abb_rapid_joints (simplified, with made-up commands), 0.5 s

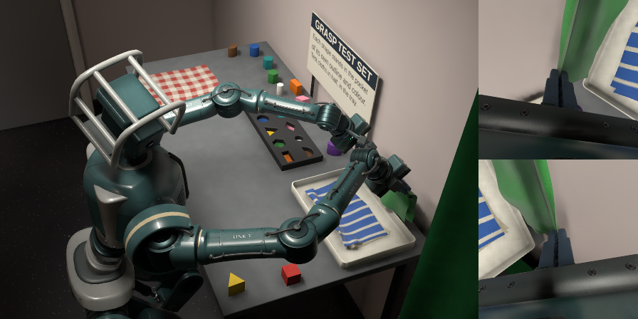R joints 98 26 -89 61 65 -61 -48, 737 -196 176, 72 -2 -70, 70 -1 72, 3. L joints 103 -3 -103 41 75 -59 -37, 733 2 174, 71 -1 -70, -70 -1 -71, 3. Torso joints 268. Base. Camera -75 -1080 1247, 26 71 -66, 94 -34 0
T_ROB_R: MoveAbsJ [97.7,26.3,-88.6,61.4,64.7,-61.4,-47.9], v10, fine, tool0;
T_ROB_R: g_MoveTo 2.9;
T_ROB_L: MoveAbsJ [103.2,-3.0,-103.3,41.1,75.1,-58.8,-37.4], v10, fine, tool0;
T_ROB_L: g_MoveTo 2.6;
Set_torso [267.6];
Set_base [0.0,0.0,0.0];

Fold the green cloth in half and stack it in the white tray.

T_ROB_R: MoveAbsJ [96.5,30.5,-89.0,70.4,64.1,-64.3,-43.5], v80, fine, tool0;
T_ROB_R: g_MoveTo 5.0;
T_ROB_L: MoveAbsJ [104.9,1.3,-106.7,53.0,75.6,-60.5,-29.6], v100, fine, tool0;
T_ROB_L: g_MoveTo 5.4;
Set_base [0.0,0.1,0.0];
